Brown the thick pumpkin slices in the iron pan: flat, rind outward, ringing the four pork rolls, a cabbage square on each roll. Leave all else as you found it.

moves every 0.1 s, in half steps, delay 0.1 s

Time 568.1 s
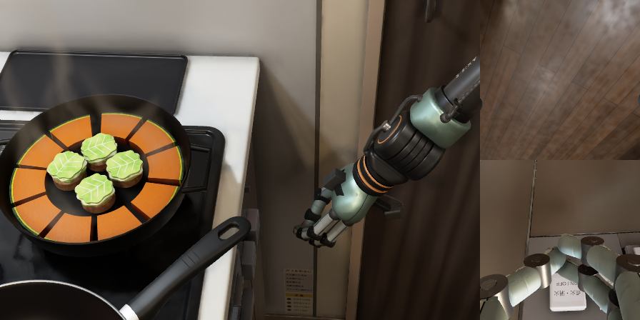C549 R510736421443582506489500401000t500496645i512506646m488504647e589623424 L595770245494599488594510532126t500575645i512426647m488426647e623638268

hold
hold
hold
hold
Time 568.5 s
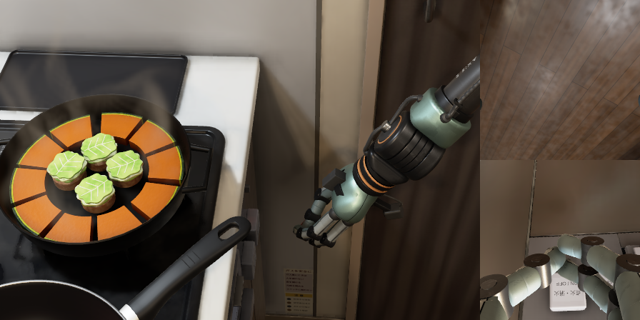C549 R510736421443582506489500401000t500496645i512506646m488504647e589623424 L595770245494599488594510532126t500575645i512426647m488426647e623638268

hold
hold
hold
hold
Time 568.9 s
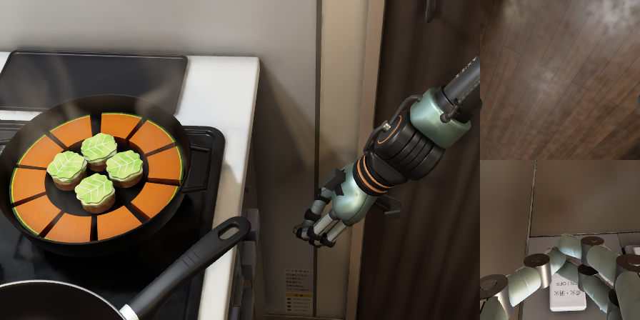C549 R510736421443582506489500401000t500496645i512506646m488504647e589623424 L595770245494599488594510532126t500575645i512426647m488426647e623638268

hold
hold
hold
hold
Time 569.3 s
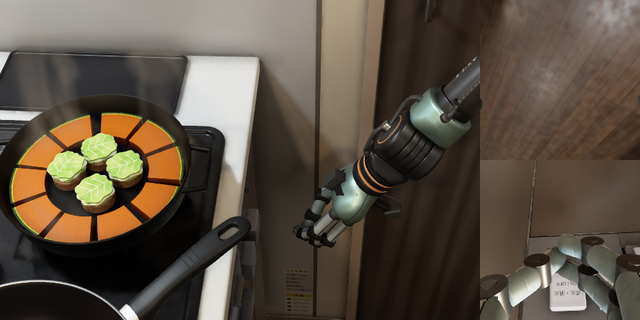C549 R510736421443582506489500401000t500496645i512506646m488504647e589623424 L595770245494599488594510532126t500575645i512426647m488426647e623638268

hold
hold
hold
hold
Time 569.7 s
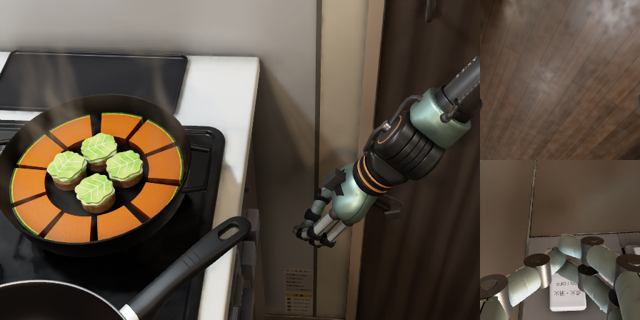C549 R510736421443582506489500401000t500496645i512506646m488504647e589623424 L595770245494599488594510532126t500575645i512426647m488426647e623638268

hold
hold
hold
hold
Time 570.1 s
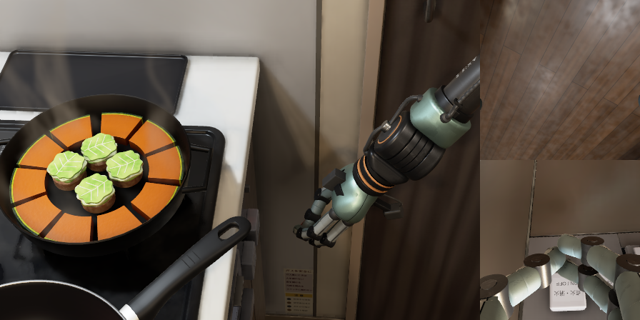C549 R510736421443582506489500401000t500496645i512506646m488504647e589623424 L595770245494599488594510532126t500575645i512426647m488426647e623638268

hold
hold
hold
hold
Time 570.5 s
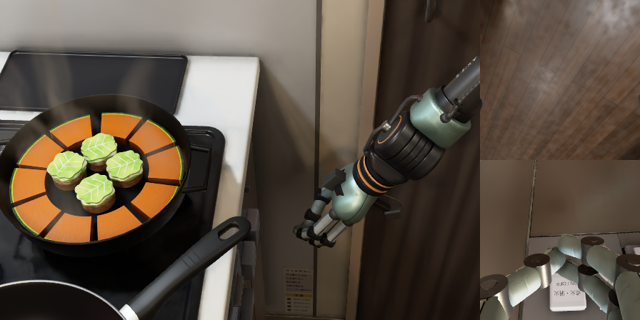C549 R510736421443582506489500401000t500496645i512506646m488504647e589623424 L595770245494599488594510532126t500575645i512426647m488426647e623638268

hold
hold
hold
hold
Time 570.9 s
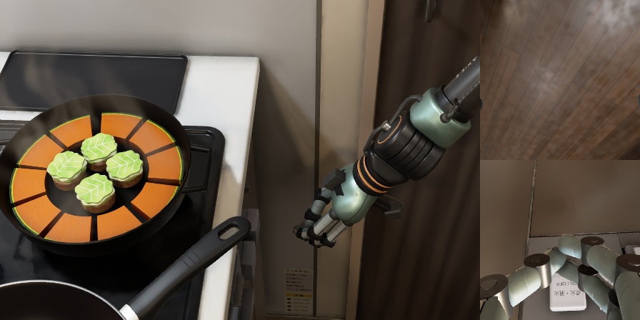C549 R510736421443582506489500401000t500496645i512506646m488504647e589623424 L595770245494599488594510532126t500575645i512426647m488426647e623638268

hold
hold
hold
hold
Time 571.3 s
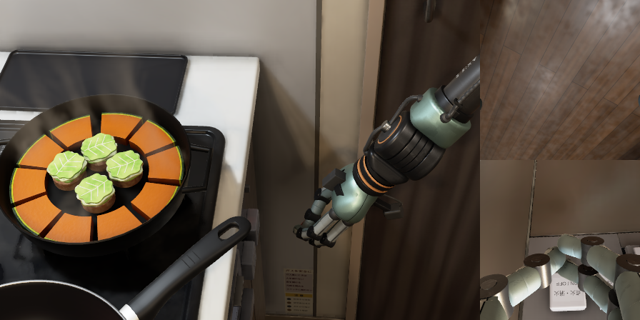C549 R510736421443582506489500401000t500496645i512506646m488504647e589623424 L595770245494599488594510532126t500575645i512426647m488426647e623638268

hold
hold
hold
hold
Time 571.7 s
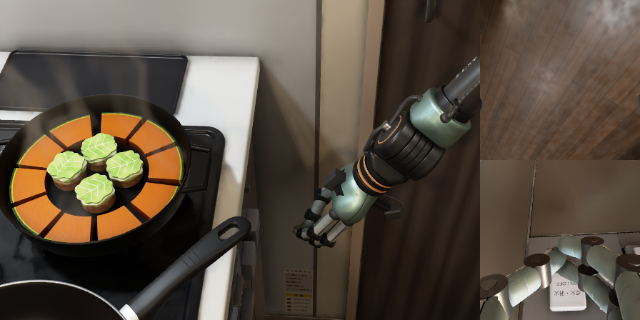C549 R510736421443582506489500401000t500496645i512506646m488504647e589623424 L595770245494599488594510532126t500575645i512426647m488426647e623638268

hold
hold
hold
hold
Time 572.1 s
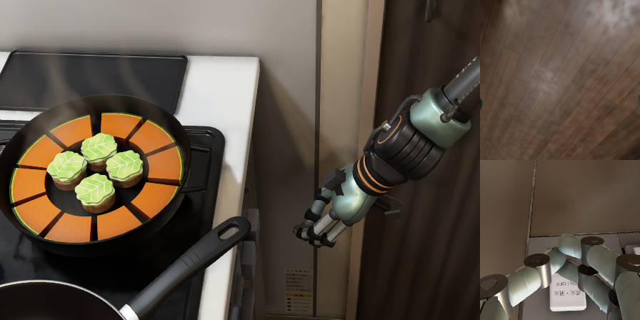C549 R510736421443582506489500401000t500496645i512506646m488504647e589623424 L595770245494599488594510532126t500575645i512426647m488426647e623638268

hold
hold
hold
hold
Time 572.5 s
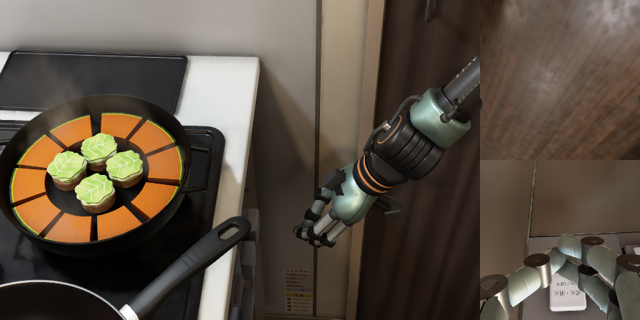C549 R510736421443582506489500401000t500496645i512506646m488504647e589623424 L595770245494599488594510532126t500575645i512426647m488426647e623638268

hold
hold
hold
hold
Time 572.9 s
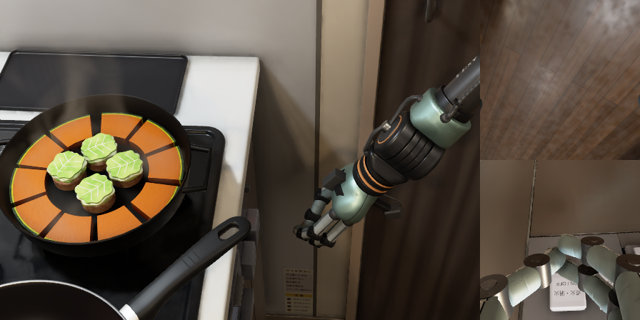C549 R510736421443582506489500401000t500496645i512506646m488504647e589623424 L595770245494599488594510532126t500575645i512426647m488426647e623638268

hold
hold
hold
hold
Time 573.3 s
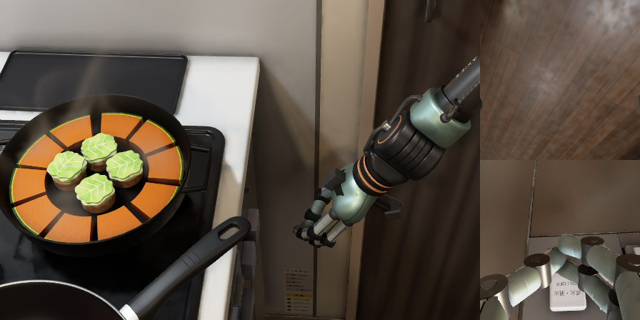C549 R510736421443582506489500401000t500496645i512506646m488504647e589623424 L595770245494599488594510532126t500575645i512426647m488426647e623638268

hold
hold
hold
hold
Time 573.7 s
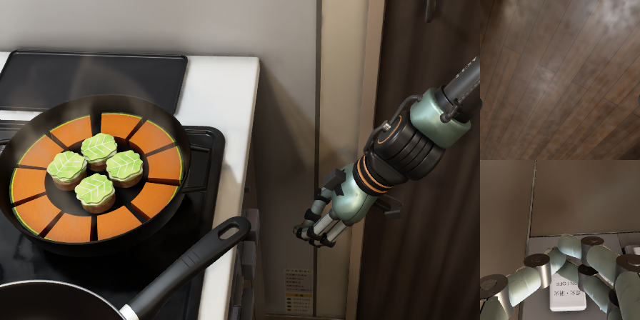C549 R510736421443582506489500401000t500496645i512506646m488504647e589623424 L595770245494599488594510532126t500575645i512426647m488426647e623638268

hold
hold
hold
hold
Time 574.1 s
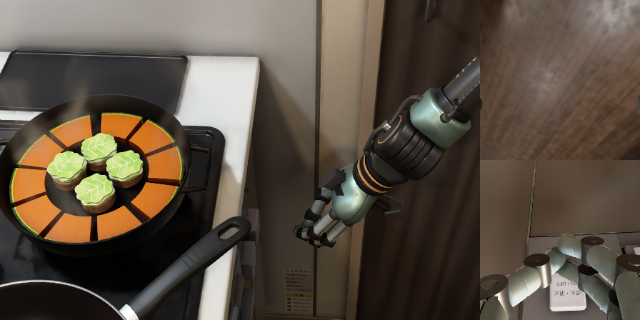C549 R510736421443582506489500401000t500496645i512506646m488504647e589623424 L595770245494599488594510532126t500575645i512426647m488426647e623638268

hold
hold
hold
hold
